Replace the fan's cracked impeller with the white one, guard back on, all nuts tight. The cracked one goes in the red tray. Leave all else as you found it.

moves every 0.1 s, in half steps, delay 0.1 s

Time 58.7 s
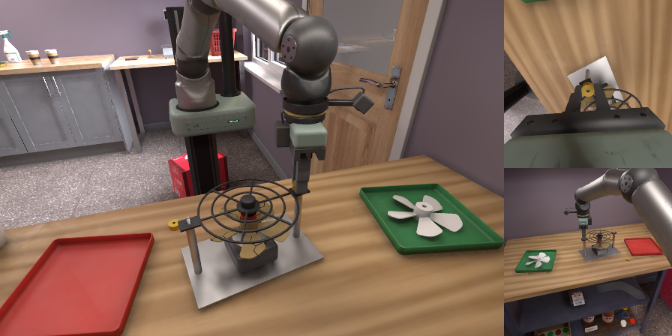C530 R519569355500600500515500401023e475488431

R500500500500384500500
R500500500500384500500
R500500500500392500510
R500500500500432500500
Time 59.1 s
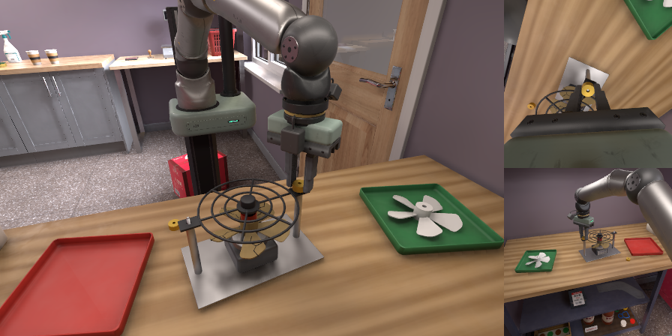C530 R519569355500600500586500449023e470489429

hold
hold
R501500502500508500500
R500500500500550500500
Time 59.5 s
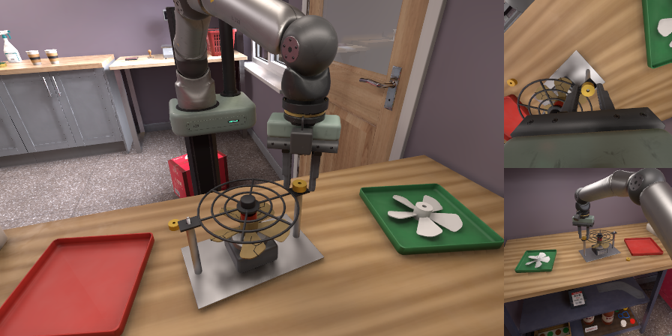C530 R519569355500600500597500477033e469490428

R500500500500594500500
R500500500500614500500
R500500500500616500500
R500500500500616500500
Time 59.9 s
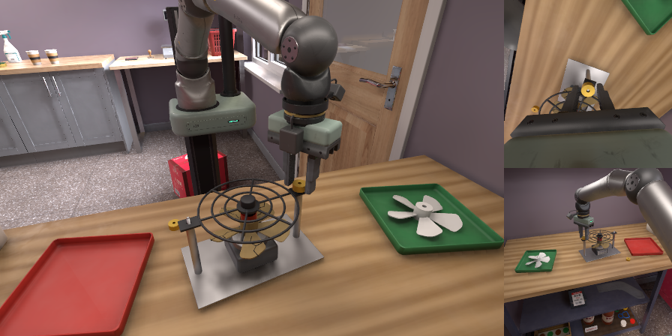C530 R519569355500600500568500426033e472489429

R500500500500616500500
R500500500500618500500
R500500500500618500500
R500500500500616500500
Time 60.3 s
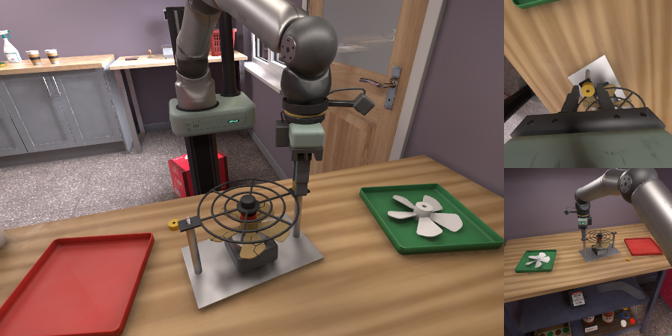C530 R519569355500600500473500404033e477487432

R500500500500616500500
R500500500500616500500
R500500500500616500500
R500500500500618500500
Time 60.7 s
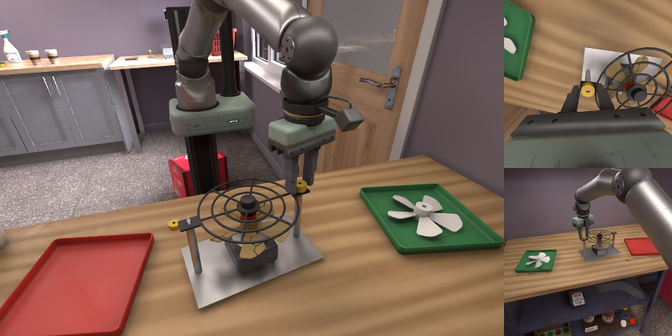C530 R519569355500600500413500450033e481487434

R500500500500618500500
R500500500500616500500
R500500500500616500500
R500500500500616500500
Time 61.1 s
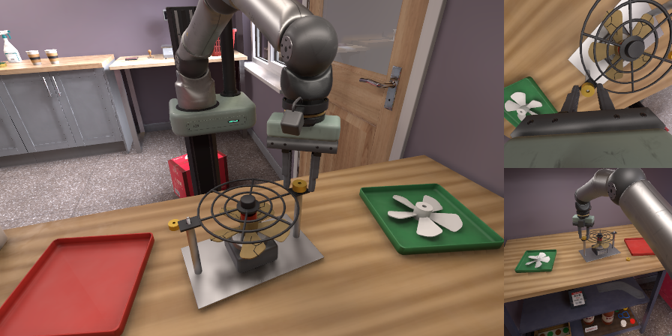C530 R519569355500600500407500537033e485488436

R500500500500616500500
R500502500500618500500
R501502502500616500500
R500500500500616500500
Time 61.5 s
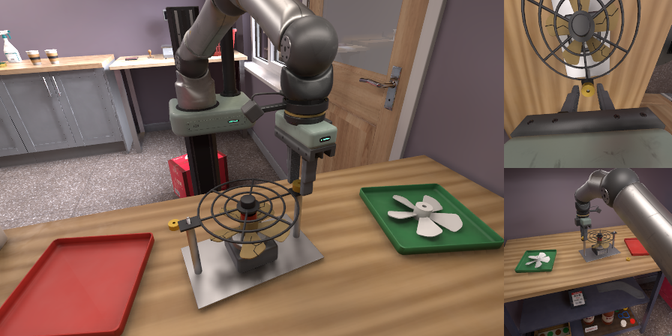C530 R519569355500600500471500596033e490489438

R500498500500608500467
R500500500500568500500
hold
hold
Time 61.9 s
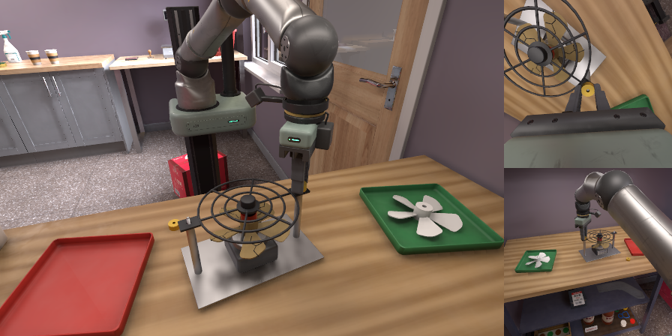C530 R519569355500600500542500591023e493490439

hold
hold
R500502500500450500500
R500502500500400500500
R500502500500384500500
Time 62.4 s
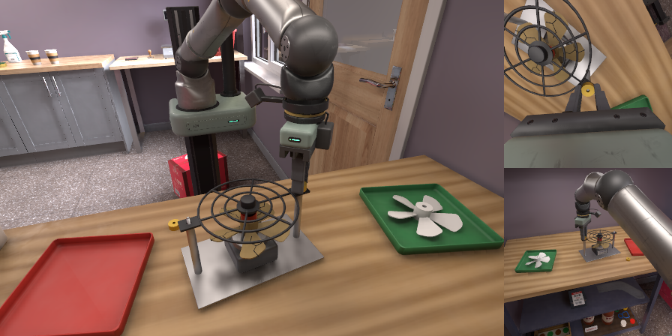C530 R519569355500600500529500596023e493490439

R500502500500384500500
R500502500500384500500
R500502500500382500500
R500502500500382500500
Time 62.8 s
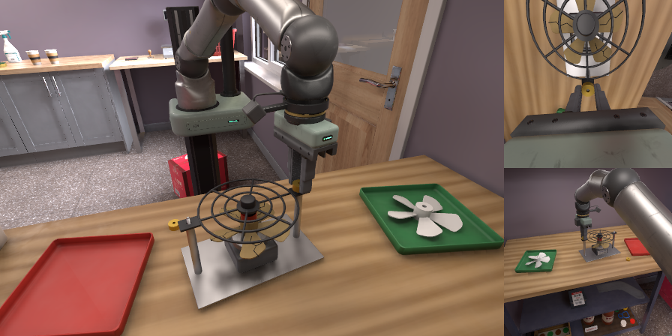C530 R519569355500600500444500583023e488488437

R500502500500382500500
R500502500500384500500
R500500500500384500500e486500492
R500502500500382500500
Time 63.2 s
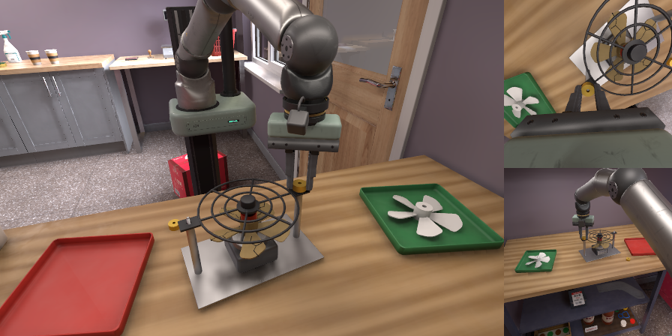C530 R519569355500600500400500508023e484487435

R500502500500382500500
R500502500500384500500
R500502500500384500500
R500500500500382500500
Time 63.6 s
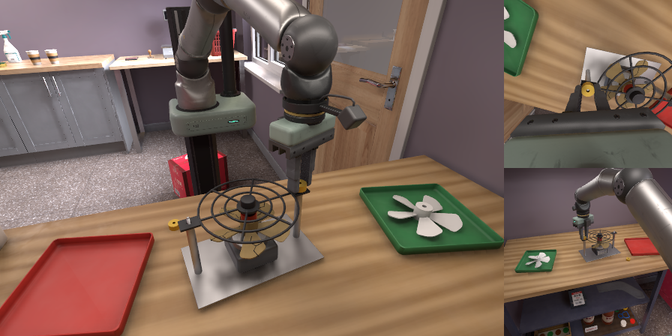C530 R519569355500600500432500427023e480487434

R500500500500382500500
R500500500500384500500
R500500500500384500500
R500500500500382500500
